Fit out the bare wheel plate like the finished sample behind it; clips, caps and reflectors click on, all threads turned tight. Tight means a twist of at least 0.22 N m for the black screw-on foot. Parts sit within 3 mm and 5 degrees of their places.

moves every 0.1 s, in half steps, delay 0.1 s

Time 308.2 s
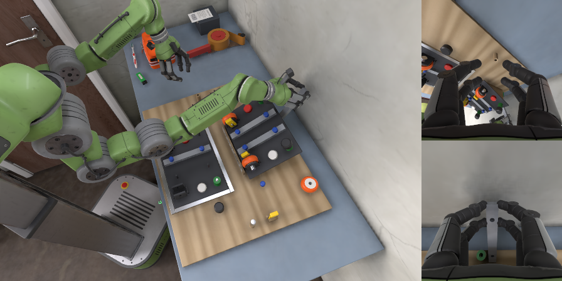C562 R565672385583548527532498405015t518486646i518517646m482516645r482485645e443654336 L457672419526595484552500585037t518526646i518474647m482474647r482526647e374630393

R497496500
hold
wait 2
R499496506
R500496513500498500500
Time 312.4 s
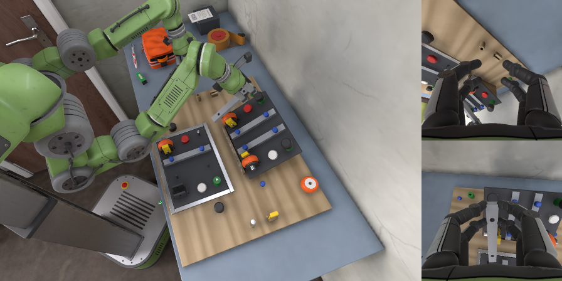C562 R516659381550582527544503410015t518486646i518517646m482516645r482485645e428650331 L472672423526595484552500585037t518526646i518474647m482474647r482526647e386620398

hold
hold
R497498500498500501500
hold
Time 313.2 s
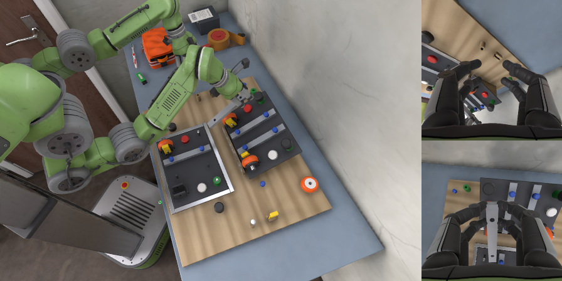C562 R514661378548584525544502410015t518486646i518517646m482516645r482485645e427650331 L472672423526595484552500585037t518526646i518474647m482474647r482526647e386620398

L494498499
R496498501 L493498501 B500500499
R494498505 L491498505500498500500 B500500498
R492498509500498500500 L490498506 B500499496
R492498515 L488500510500498500500 B499499495
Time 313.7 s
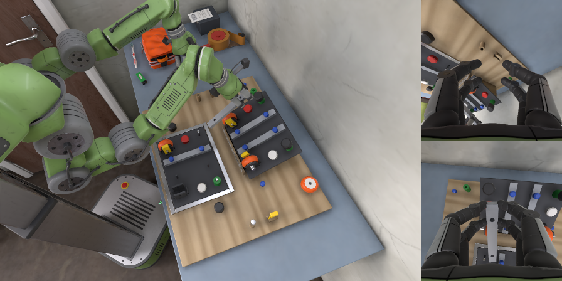C562 R514662379548584525543502410015t518486646i518517646m482516645r482485645e427650331 L471672423526595484552500586037t518526646i518474647m482474647r482526647e386621398

R490498516500496500500 L486500512500496500500 B499499493
R490498519 L483498514 B499499492
R487496522502496499500 L482496515502496499500 B499498491
R486496527502496499500 L480498519500496500500 B499498490
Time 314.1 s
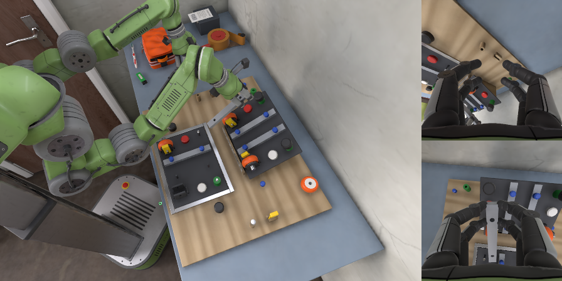C562 R514662379548584525543502410015t518486646i518517646m482516645r482485645e427650330 L471672423526595484552500586037t518526646i518474647m482474647r482526647e386622398

R486498527500494500500 L478498521500496500500 B498498488
R486498533500494500500 L475498523500496500500 B498498487
R483498535500494500500 L472500526500494500500 B498498486
R480496538500494500500 L472498529500494500500 B499498485
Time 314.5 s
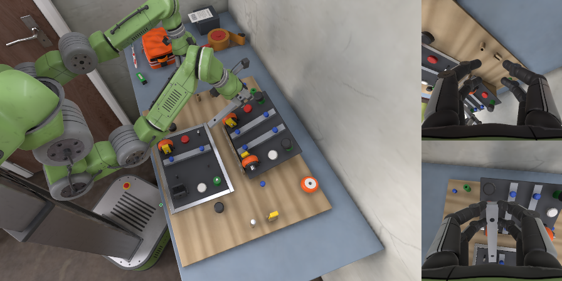C562 R514662379548584525544502410015t518486646i518517646m482516645r482485645e428650328 L471672423526595484552500585037t518526646i518474647m482474647r482526647e386623398

R479498541500494500500 L469500531500494500500 B498497484
R480498545500492500500 L469498534500492500500 B498497483
R480498545501492502500e506502516 L467498535500492500500 B498497482
R477496548503492500500e504502517 L464498535500492500500 B498497481
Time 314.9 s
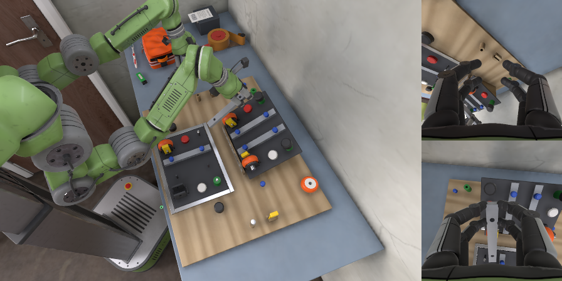C562 R514662379548584525544502410015t518486646i518517646m482516645r482485645e429649326 L471672424526595484551500586037t518526646i518474647m482474647r482526647e387625398

R475498552500492500500e503500519 L462498539500492500500 B497496480
R474498553500492500500e501496520 L461498540500492500500 B497496479
R474498553500490500500e502496522 L461498540500492500500 B497496478
R474498556500490500500e502498522 L459500542500490500500 B497497477
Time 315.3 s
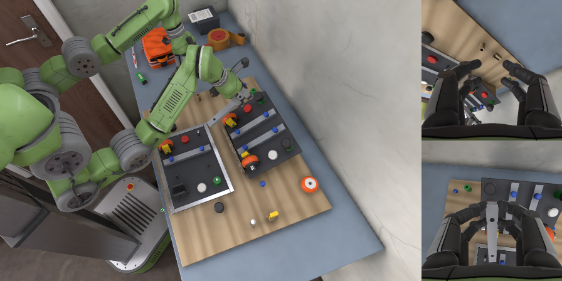C562 R514662379548584525544502410015t518486646i518517646m482516645r482485645e430649324 L471672424527595484552500586037t518526646i518474647m482474647r482526647e387627397

R472498560500490500500e505498525 L458498546500490500500 B497497477
R472498563502490499500 L456498547500490500500 B497496476
R470496564502490499500 L454498548500490500500 B497495476
R472496563501490502500 L456500547500490500500 B497496475
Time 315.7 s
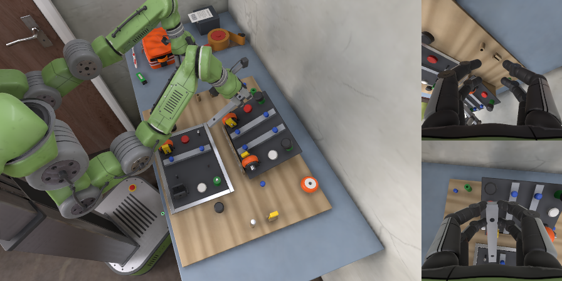C562 R513662379548584525544502410015t518486646i518517646m482516645r482485645e432649322 L470672424527595484551500586037t518526646i518474647m482474647r482526647e388628397

R472498563501488502500 L456498547500490500500 B497496475
R469498565500488500500 L453498550500490500500 B497496474
R467498567500490500500 L451498551500490500500 B497495474
R470496567500490500500 L451498551500490500500 B497496473
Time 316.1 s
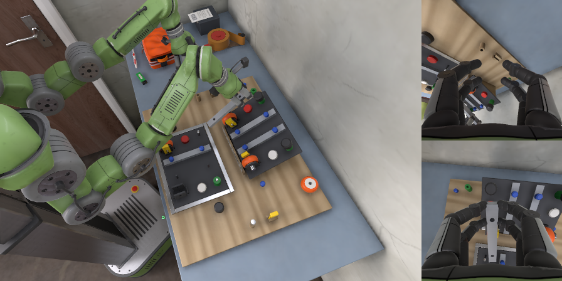C562 R513662380548584525544502410015t518486646i518517646m482516645r482485645e433647320 L470672424527595484551500586037t518526646i518474647m482474647r482526647e388630396

R470498567502488499500 L453498550500490500500 B497496473
R470498567502488499500 L453500550501490502500 B497496473
R468498568502488499500 L451500551501488502500 B496495474
R468498568500490500500 L453498553500488500500 B496495474
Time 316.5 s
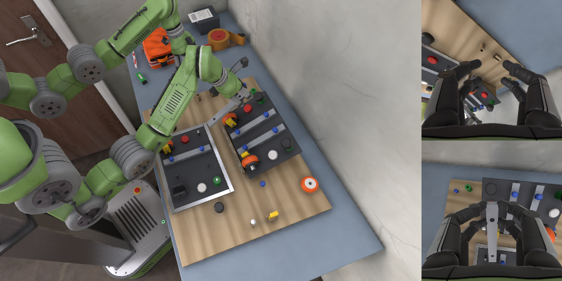C562 R513661380548584526544502410015t518486646i518517646m482516645r482485645e434646317 L470672424527595484551500586037t518526646i518474647m482474647r482526647e389631395

R467498567501490502500 L453498550500490500500 B497495473
R469496565501488502500m500457471 L453498550500490500500 B497496473
R471498566500488500500 L454500551500490500500 B497496474
R471498566500490500500 L454500551500490500500 B496496475
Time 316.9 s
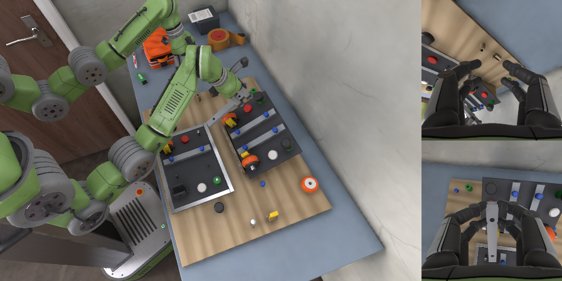C562 R513662380547584526545502411015t518486646i518517646m482516645r482485645e434644315 L470672424527595484551500586037t518526646i518474647m482474647r482526647e391632393

R469498565502490499500 L454498548500490500500 B497496474
R470498564502490499500 L455498546501490502500 B497496474
R472498560500490500500 L456498544501490502500 B497496475
R473496559501490502500 L458498546500490500500 B497496476
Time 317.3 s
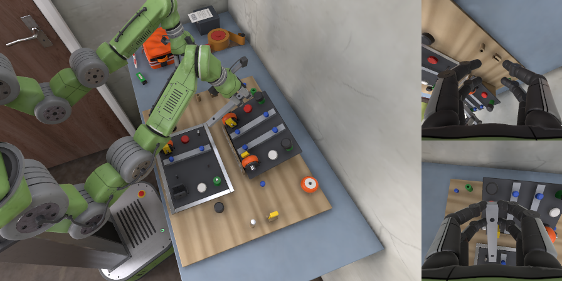C562 R513662380548584525544502410015t518486646i518517646m482516645r482485645e434642314 L470672424527595484551500586037t518526646i518474647m482474647r482526647e392633392

R474498556501490502500 L459498545500490500500 B497496477
R474498556502490499500 L459498542500490500500 B497496477
R475498555502490499500e500496528 L461498540500490500500 B497496478
R474498553500490500500e502494530 L462498539500492500500 B498496479
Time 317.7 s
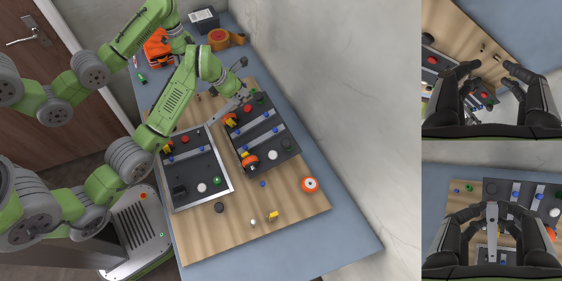C562 R513662380548584526544502410015t518486646i518517646m482516645r482485645e434639312 L470672424527595484551500586037t518526646i518474647m482474647r482526647e392634391

R477498550500492500500e500492528 L465498537501492502500 B498497480
R480498548500492500500e501490526 L467500535501492502500 B498497481
R480500545500492500500e499490524 L467500535500492500500 B497497481
R478496542502492499500e500490521 L467498533500494500500 B498497482
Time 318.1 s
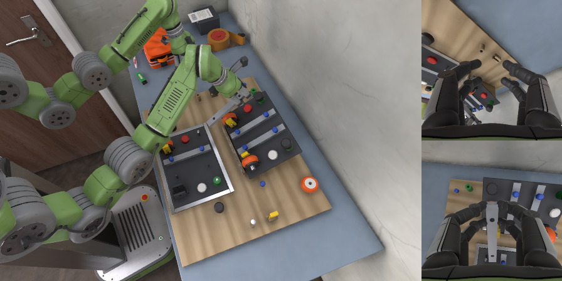C562 R513662381548584525545502411015t518486646i518517646m482516645r482485645e435638312 L470672425527595484551500586037t518526646i518474647m482474647r482526647e394634390

R480496538503492500500e500492521 L472496529500494500500 B498497483
R483498535501494502500e501492520 L473498527500494500500 B498497485
R485500536500494500500e501490520 L476500525500494500500 B498497486
R484498531500494500500e501490520 L477498522501494502500 B498498487
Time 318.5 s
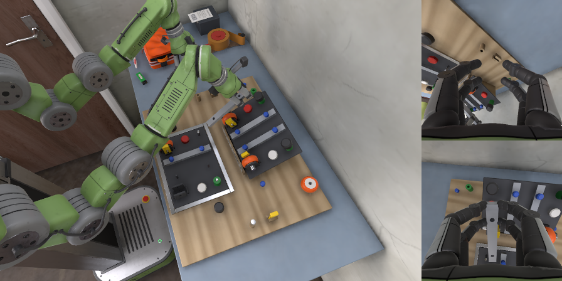C562 R513662380547584526545502411015t518486646i518517646m482516645r482485645e435636310 L470672425527595484551500586037t518526646i518474647m482474647r482526647e395634389

R486496527e501492517 L478498521 B499498488
R486498524500496500500e500494516 L480498519500496500500 B499499489
R488496523502496499500e500494513 L483498517500496500500 B499499491
R491500518500496500500e502496512 L486498512500496500500 B499499492
